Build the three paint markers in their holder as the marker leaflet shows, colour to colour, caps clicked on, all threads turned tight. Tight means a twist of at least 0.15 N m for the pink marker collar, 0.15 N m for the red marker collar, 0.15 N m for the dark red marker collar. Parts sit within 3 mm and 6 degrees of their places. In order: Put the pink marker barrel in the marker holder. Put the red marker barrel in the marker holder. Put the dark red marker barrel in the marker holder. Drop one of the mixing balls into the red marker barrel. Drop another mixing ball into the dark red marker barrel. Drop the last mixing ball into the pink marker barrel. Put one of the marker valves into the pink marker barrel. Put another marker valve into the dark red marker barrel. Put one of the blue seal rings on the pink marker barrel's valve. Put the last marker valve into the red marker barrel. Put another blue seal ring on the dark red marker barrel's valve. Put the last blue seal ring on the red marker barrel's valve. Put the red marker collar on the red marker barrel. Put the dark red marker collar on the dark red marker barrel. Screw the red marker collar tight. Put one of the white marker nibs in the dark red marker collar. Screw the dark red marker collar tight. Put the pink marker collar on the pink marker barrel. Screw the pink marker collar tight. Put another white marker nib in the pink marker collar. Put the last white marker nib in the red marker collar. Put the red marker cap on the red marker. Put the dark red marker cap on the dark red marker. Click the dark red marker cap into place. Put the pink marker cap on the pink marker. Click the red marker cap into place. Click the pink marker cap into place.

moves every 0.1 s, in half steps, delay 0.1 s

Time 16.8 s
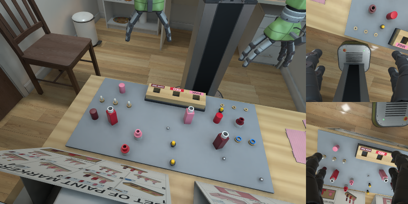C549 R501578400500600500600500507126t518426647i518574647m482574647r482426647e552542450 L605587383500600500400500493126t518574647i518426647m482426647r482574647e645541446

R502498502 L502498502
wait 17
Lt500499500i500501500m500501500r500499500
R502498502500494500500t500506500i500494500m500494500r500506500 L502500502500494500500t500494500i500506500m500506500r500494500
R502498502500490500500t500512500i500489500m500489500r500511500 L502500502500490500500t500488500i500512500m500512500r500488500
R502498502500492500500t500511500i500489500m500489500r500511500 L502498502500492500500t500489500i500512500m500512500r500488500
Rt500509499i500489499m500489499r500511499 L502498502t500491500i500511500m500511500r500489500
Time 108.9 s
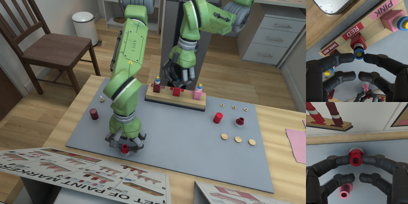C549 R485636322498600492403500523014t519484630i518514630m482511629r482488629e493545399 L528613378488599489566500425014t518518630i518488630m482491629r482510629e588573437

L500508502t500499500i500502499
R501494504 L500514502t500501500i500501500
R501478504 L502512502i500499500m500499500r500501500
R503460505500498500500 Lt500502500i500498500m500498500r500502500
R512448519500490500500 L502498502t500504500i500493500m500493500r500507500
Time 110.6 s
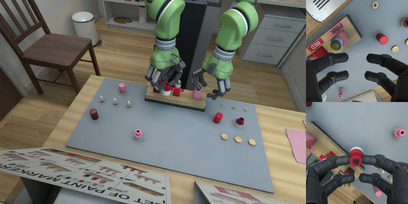C549 R517604368506599492420500440014t519484630i518514630m482511629r482488629e502553448 L558611362493600494569501427029t518523631i518478630m482477630r482522630e591571434

R551472573504460499500 L616530440504496491500
R534492549504474499500 L609544444504496493500
R517510524502486498500e497512512 L595554452504496493500e507504477
R506514510 L562554469e508506473
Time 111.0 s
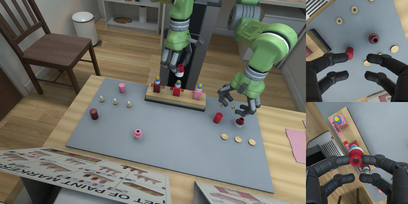C549 R528599382507600494440500420014t519484630i518514630m482511629r482488629e501550458 L582618350498600499571501430029t518523631i518478630m482477630r482522630e593570426

R501506504500498500500 L530546484501498496500e505508487
L509528496e501506496
hold
hold
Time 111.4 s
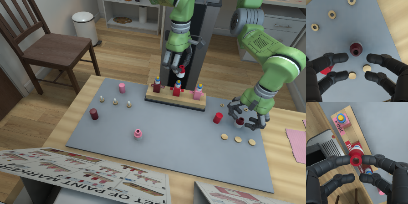C549 R528601383508600495442500419014t519484630i518514630m482511629r482488629e501552459 L590628346500600501572501431029t518523631i518478630m482477630r482522630e594571422

hold
hold
hold
hold
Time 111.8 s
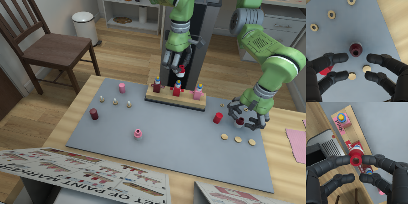C549 R528601383508600495442500419014t519484630i518514630m482511629r482488629e501552459 L590628346500600500572500431029t518523631i518478630m482477630r482522630e594572422

R500500502
hold
R500500502
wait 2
R500516500502500500500t500503498i500496498m500498499r500502499
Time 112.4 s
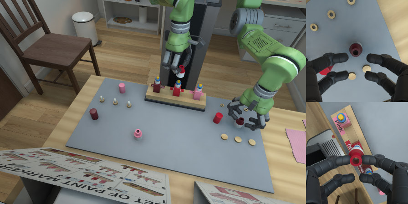C549 R528601383508600495442500419014t519484630i518514630m482511629r482488629e501552459 L590628346500600500572500431029t518523631i518478630m482477630r482522630e594572422

R498532500 L500502502
R498544500t500504498i500494498m500497499r500503499 L497518503
R500546502t500504499i500495499 L493534505t500497500i500502500m500502500r500497500
R502538502t500503499m500500501r500500501 L495538505t500494500i500505500m500505500r500495500
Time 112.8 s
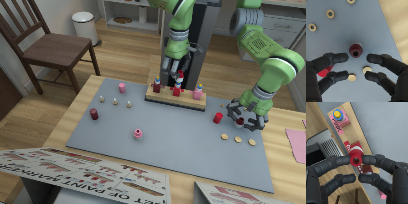C549 R528608383507600496442501419014t519484630i518514630m482509628r482490628e501554458 L590630346500600500572500431029t518523631i518478630m482477630r482522630e594572423

R500524502i500496499r500499501 L497528503
R500510502t500502499m500502501r500498501 L500514502i500505500m500505500r500495500
Ri500497499m500502501r500498501 Lt500498500i500505500m500505500r500495500
Lt500498500
